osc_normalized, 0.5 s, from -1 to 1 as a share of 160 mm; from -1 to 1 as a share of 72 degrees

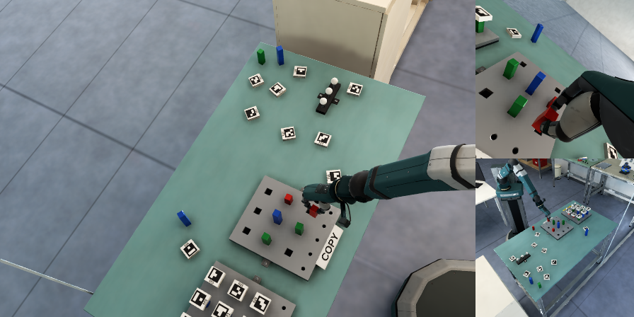R 493 455 130, -7 10 -99, 81 58 0, 8, tips 15 30 124, 16 61 126, 6 45 62. Base. Camera 120 678 1322, 47 -7 -88, -40 -90 -15

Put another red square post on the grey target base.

[-0.270, 0.597, -0.269, 0.005, 0.005, 0.114, 1.00, 0.011, 0.003, 0.002, 0.000, 0.000, 0.000, 0.000, 0.000, 0.000, 0.000, 0.000, 0.000]
